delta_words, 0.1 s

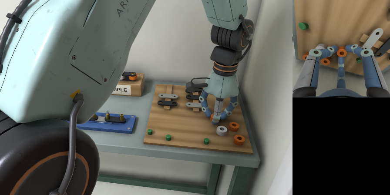R 196 454 556, 0 100 0, 29 0 96, 25, tips 0 -19 147, 18 11 147, -18 10 146. Base. Camera 1326, -1 57 82, 100 1 0

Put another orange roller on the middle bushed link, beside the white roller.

R up 1 close 17t500505500i496498500m504498500 B500500500
